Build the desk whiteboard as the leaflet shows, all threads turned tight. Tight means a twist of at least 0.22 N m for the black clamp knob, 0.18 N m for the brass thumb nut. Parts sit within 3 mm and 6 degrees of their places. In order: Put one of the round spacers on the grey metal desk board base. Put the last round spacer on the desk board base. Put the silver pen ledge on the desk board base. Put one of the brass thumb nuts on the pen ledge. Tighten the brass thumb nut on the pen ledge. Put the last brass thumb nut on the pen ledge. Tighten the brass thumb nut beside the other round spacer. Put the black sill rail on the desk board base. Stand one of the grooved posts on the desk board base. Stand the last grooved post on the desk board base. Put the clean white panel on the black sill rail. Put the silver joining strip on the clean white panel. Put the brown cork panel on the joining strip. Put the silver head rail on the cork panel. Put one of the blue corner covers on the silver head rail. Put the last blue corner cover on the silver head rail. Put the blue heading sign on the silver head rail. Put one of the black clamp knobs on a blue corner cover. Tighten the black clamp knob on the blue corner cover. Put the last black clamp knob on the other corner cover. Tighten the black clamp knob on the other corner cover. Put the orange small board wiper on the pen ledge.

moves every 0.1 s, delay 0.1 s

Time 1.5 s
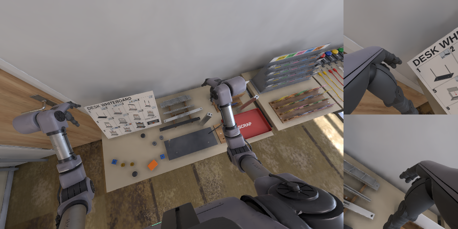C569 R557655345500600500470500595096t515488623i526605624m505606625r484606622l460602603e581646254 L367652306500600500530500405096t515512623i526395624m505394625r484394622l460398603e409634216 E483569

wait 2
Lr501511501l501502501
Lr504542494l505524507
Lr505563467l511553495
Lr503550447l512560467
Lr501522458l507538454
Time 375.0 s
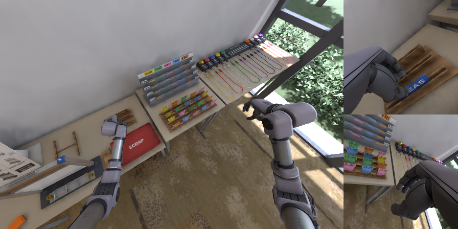C563 R601636318500600500499500600033t515523624i523570625m505571625r489540566l473537559e611632226 L401703331496600507547508412021t515471624i522435626m505435625r489460566l473462560e431651227 E500563

L501520501
L500513500
L500507499
hold
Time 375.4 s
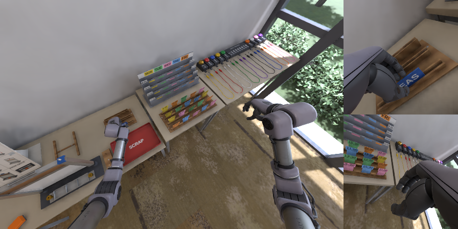C563 R601636318500600500499500600033t515523624i523570625m505571625r489540566l473537559e611632226 L401711332496600507547508412021t515471624i522435626m505435625r489460566l473462560e432651228 E500563

hold
Lt500499500i500503500m500502500
Lt500495500i499506500m500505500
Li499506500m500505500
Lt500496500i499507500m500505500
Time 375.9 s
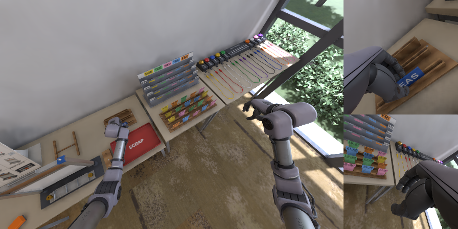C563 R601636318500600500499500600033t515523624i523570625m505571625r489540566l473537559e611632226 L401711331496600507547508412015t515469624i522439626m505438626r489460566l473462560e432651228 E500563

Lt500496500i499507500m500505500
Lt500496500i499507499m500505500
Lt500496500i499506499m500506500
Lt500496500m500506499
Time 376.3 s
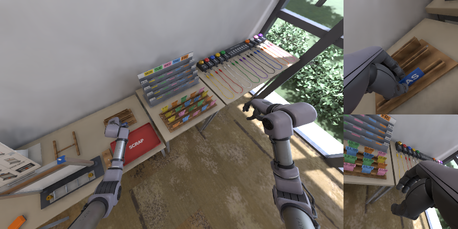C563 R601636318500600500499500600033t515523624i523570625m505571625r489540566l473537559e611632226 L401711331496600507547508412004t515464624i521446626m505444626r489460566l473462560e432651228 E500563

Lt500495499i500503499m500502499
Lt502485494i499508496m500505496r500500498l500500498
Lt503476489i499513494m500509494r500500497
Lt503475488i499515493m500511494r500500497l500500497
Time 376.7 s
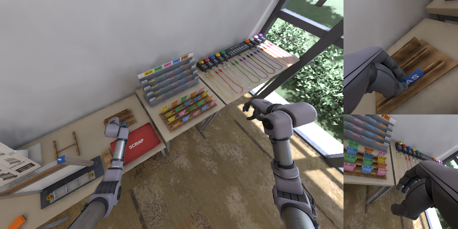C563 R601636318500600500499500600033t515523624i523570625m505571625r489540566l473537559e611632226 L401711331496600507547508412000t515462624i521448625m505448625r489460566l473462559e432651228 E500563

Li499516493r500500497
L500497500t503476489r500500497l500500498
L500492500r500500497l500500498
L500486500r500500497l500500498
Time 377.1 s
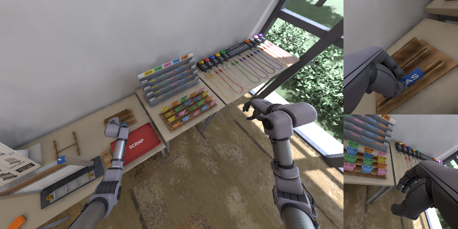C563 R601636318500600500499500600033t515523624i523570625m505571625r489540566l473537559e611632226 L401710331496600507547508412000t515460623i521448625m505448624r489460561l473462556e432651228 E500563

L500482501
L500484501r500499497l500499498
L500488500
L500493499
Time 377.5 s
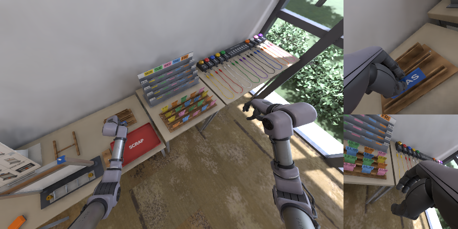C563 R601636318500600500499500600033t515523624i523570625m505571625r489540566l473537559e611632226 L401704332496600508547508412000t515460623i521448625m505448624r489460558l473462554e431651227 E500563

Lr500499499l500499498
hold
hold
L503494503500499500500t504476489i499516493r500499499l500499499
L506486507500498500500
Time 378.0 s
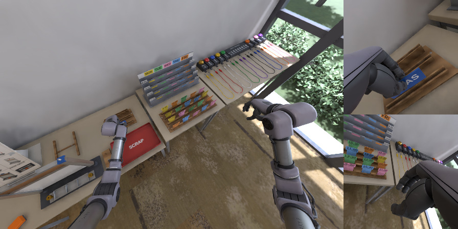C563 R601636318500600500499500600033t515523624i523570625m505571625r489540566l473537559e611632226 L401702331496600507547508412000t515460623i521448625m505448624r488458556l472460551e431651227 E500563

L512475513500496500500
L517465517500494500500
L520459519500493500500
L520458519500492500500
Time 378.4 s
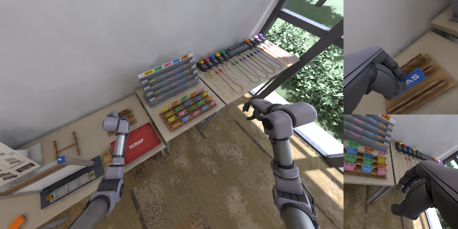C563 R601636318500600500499500600033t515523624i523570625m505571625r489540566l473537559e611632226 L406692336496600507552509415000t515460623i521448625m505448624r488457555l472460551e435650232 E500563

L520458519499492501500
L521456520499492500500
L520457520500493500500
L520457520500493500500
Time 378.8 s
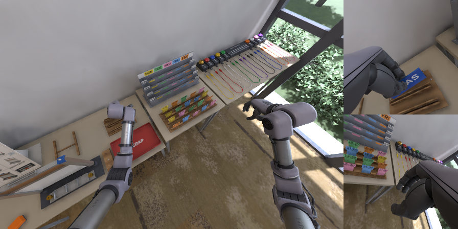C563 R601636318500600500499500600033t515523624i523570625m505571625r489540566l473537559e611632226 L415673345495600506562508422000t515460623i521448625m505448624r488457555l472460551e445645244 E500563

L520459519500493500500
L521457520500492500500
L521457520500492500500
L520457519500493500500i499517492m500509495
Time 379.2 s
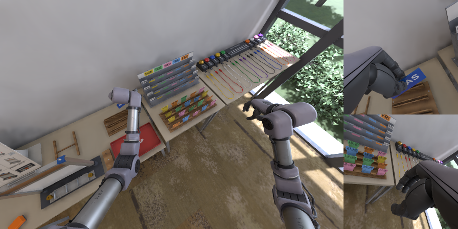C563 R601636318500600500499500600033t515523624i523570625m505571625r489540566l473537559e611632226 L423654353494600506571509430000t515460623i521448625m505448624r488457555l472460551e454636257 E500563

L520458519499493500500
L520458519499493500500
L520460519500493500500
L518463517500493500500
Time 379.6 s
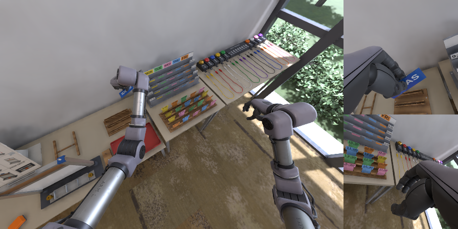C563 R601636318500600500499500600033t515523624i523570625m505571625r489540566l473537559e611632226 L432635362493600505578508438000t515460623i521448625m505448624r488457555l472460551e461621270 E500563

L514471513500495500500
L508482508500497500500
L504492503
L501498501501500500500
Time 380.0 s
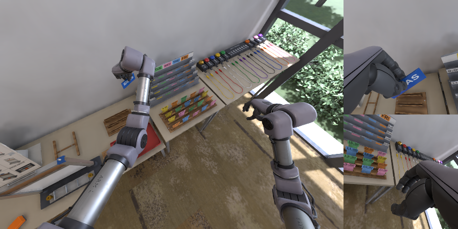C563 R601636318500600500499500600033t515523624i523570625m505571625r489540566l473537559e611632226 L438622368493600504583508445000t515460623i521448625m505448624r488457555l472460551e464609277 E500563

hold
hold
B499501500
B498502499
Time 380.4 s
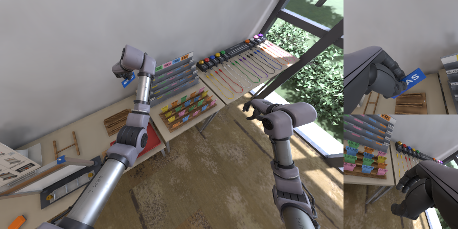C563 R601636318500600500499500600033t515523624i523570625m505571625r489540566l473537559e611632226 L439622368493600505583509445000t515460623i521448625m505448624r488457555l472460551e464608277 E500563

B495505498
B491508496
B488512495
B484515493
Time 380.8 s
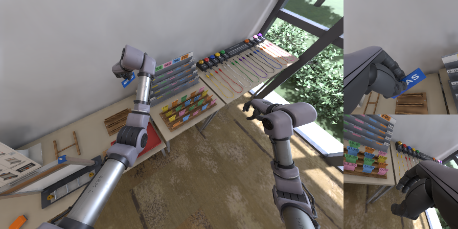C563 R601636318500600500499500600033t515523624i523570625m505571625r489540566l473537559e611632226 L439622368493600505583509445000t515460623i521448625m505448624r488457555l472460551e464608277 E500563

B480518491
B477521490
Lm500508496 B474525489
B471528487
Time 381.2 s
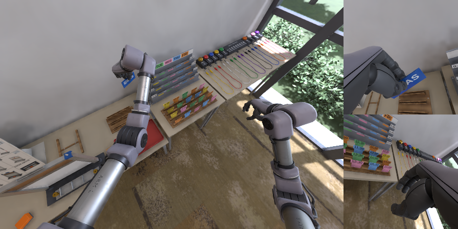C563 R601636318500600500499500600033t515523624i523570625m505571625r489540566l473537559e611632226 L439622368493600505583509445000t515460623i521448625m505448624r488457555l472460551e464608277 E500563

B468531486
B466533485
B463536483
B460539482
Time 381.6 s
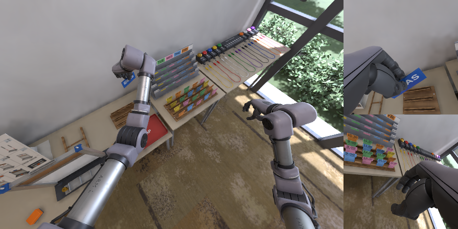C563 R601636318500600500499500600033t515523624i523570625m505571625r489540566l473537559e611632226 L439622368493600505583509445000t515460623i521448625m505448624r488457555l472460551e464608277 E500563

B458540481
B456542481
B454545480
L499500499 B453546479
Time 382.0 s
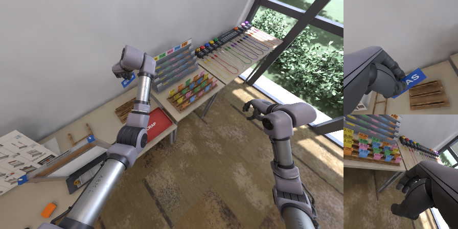C563 R601636318500600500499500600033t515523624i523570625m505571625r489540566l473537559e611632226 L439622368493600505583509445000t515460623i521448625m505448624r488457555l472460551e464608277 E500563

B451547478
B450549477
B449550477
B447551476
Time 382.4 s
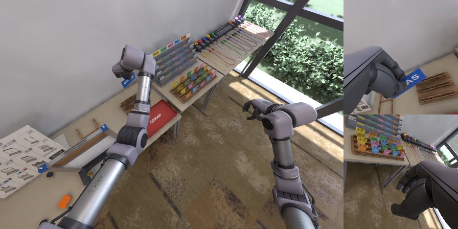C563 R601636318500600500499500600033t515523624i523570625m505571625r489540566l473537559e611632226 L439622368493600505583509445000t515460623i521448625m505448624r488457555l472460551e464608277 E500563

B447551476
B448551477
B448551477
B448551477
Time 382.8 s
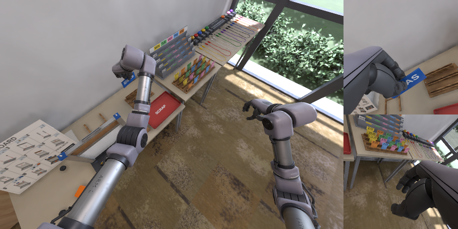C563 R601636318500600500499500600033t515523624i523570625m505571625r489540566l473537559e609632222 L439622368493600505583509445000t515460623i521448625m505448624r488457555l472460551e462608275 E500563

Li499518491m500508496 B447551477
B448550477
B449549477
B451548477
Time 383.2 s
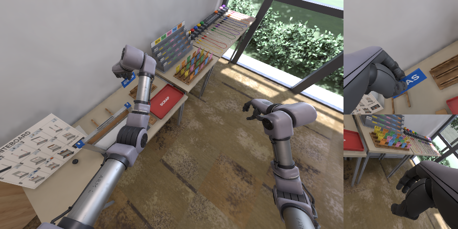C563 R601636318500600500499500600033t515523624i523570625m505571625r489540566l473537559e611632226 L439622368493600505583509445000t515461623i521449625m505448625r488457555l472460551e464608277 E500563

B453546479
B453546479
B454544480
B458541481
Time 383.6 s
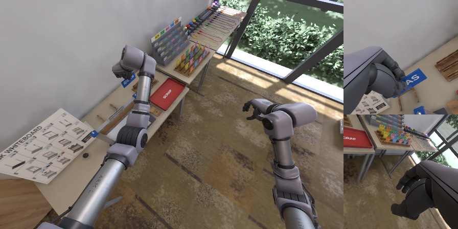C563 R601636318500600500499500600033t515523624i523570625m505571625r489540566l473537559e611632226 L439622368493600505583509445000t515461623i521449625m505448625r488457555l472460551e464608277 E500563

B459539482
B462536483
B465533485
B467531485
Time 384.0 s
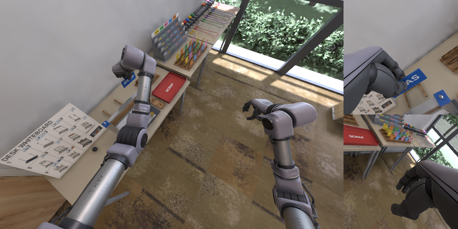C563 R600636318500600500499500600033t515523624i523570625m505571625r489540566l473537559e611632226 L439622368493600505583509445000t515461623i521449625m505448625r488457555l472460551e464608277 E500563

B470529487
B474526488
B477523489
B480518491
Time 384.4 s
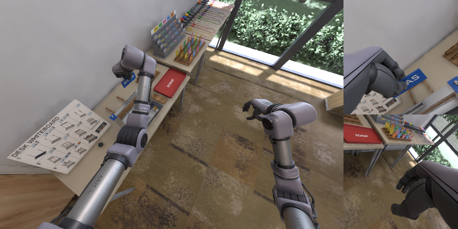C563 R601636318500600500499500600033t515523624i523570625m505571625r489540566l473537559e611632226 L439622368493600505583509445000t515461623i521449625m505448625r488457555l472460551e464608277 E500563

B483516493
B487512495
B490509496
B494506497
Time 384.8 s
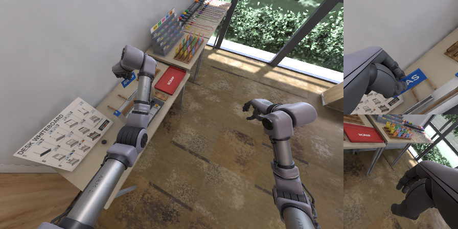C563 R600636318500600500499500600033t515523624i523570625m505571625r489540566l473537559e611632226 L439622368493600505583509445000t515461623i521449625m505448625r488457555l472460551e464608277 E500563

hold
hold
hold
hold
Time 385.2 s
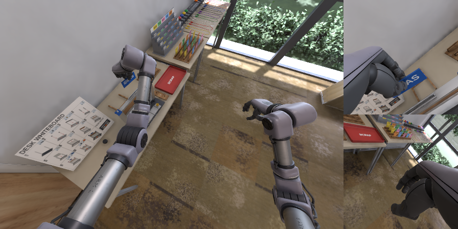C563 R600636318500600500499500600033t515523624i523570625m505571625r489540566l473537559e611632226 L439622368493600505583509445000t515461623i521449625m505448625r488457555l472460551e464608277 E500563

hold
hold
hold
L502504494
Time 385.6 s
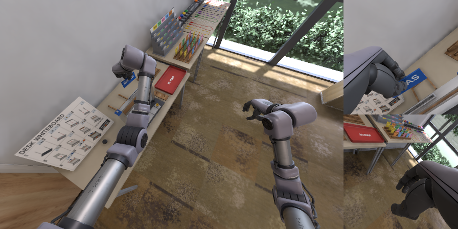C563 R601636318500600500499500600033t515523624i523570625m505571625r489540566l473537559e611632226 L439622368493600505583509445000t515461623i521449625m505448625r488457555l472460551e464608277 E500563

L504509488500499500500
L506515484
L506517484501499500500
L504517489501499499500
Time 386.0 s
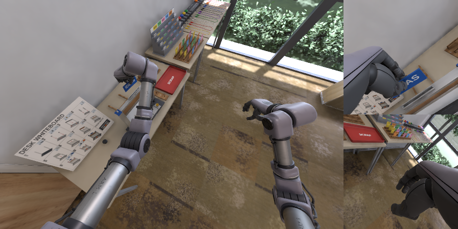C563 R601636318500600500499500600033t515523624i523570625m505571625r489540566l473537559e611632226 L441626363493600505583509446000t515461623i521449625m505448625r488457555l472460551e466614274 E500563

L501516496501499499500
L499515501501499499500
L499515501
L500509500
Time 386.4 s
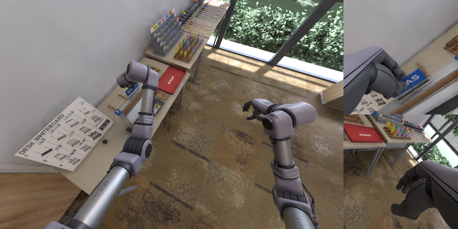C563 R601636318500600500499500600033t515523624i523570625m505571625r489540566l473537559e611632226 L441634361494600507584508447000t515461623i521449625m505448625r488457555l472460551e467619270 E500563

hold
L500500500
hold
hold
L500501500500499501500
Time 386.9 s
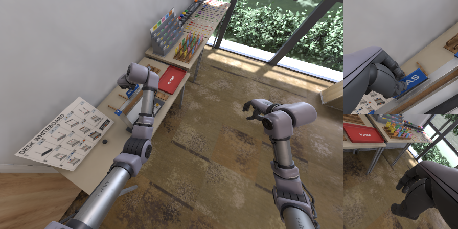C563 R601636318500600500499500600033t515523624i523570625m505571625r489540566l473537559e611632226 L441635361494600507584508447000t515461623i521449625m505448625r488457555l472460551e467620269 E500563

L500503500500497502500
L500503500500497502500
L500503500501497502500
hold
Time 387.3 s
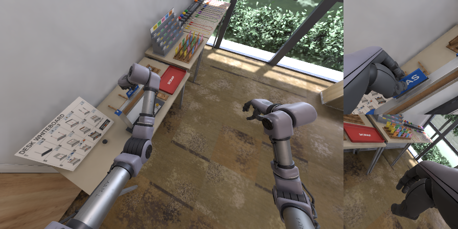C563 R601636318500600500499500600033t515523624i523570625m505571625r489540566l473537559e611632226 L441636361492599507586511450000t515461623i521449625m505448625r488457555l472460551e468620269 E500563

hold
hold
L500503500499500500500
L500507500
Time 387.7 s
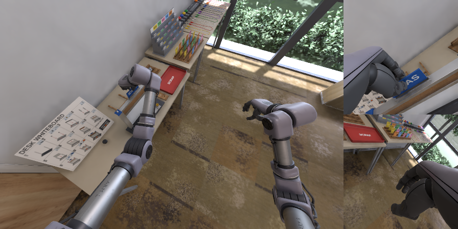C563 R601636318500600500499500600033t515523624i523570625m505571625r489540566l473537559e611632226 L441637361491599507586511451000t515461623i521449625m505448625r488457555l472460551e468620269 E500563

L500509500t505476489i499518491m500508497
L500508500
L500504500
hold
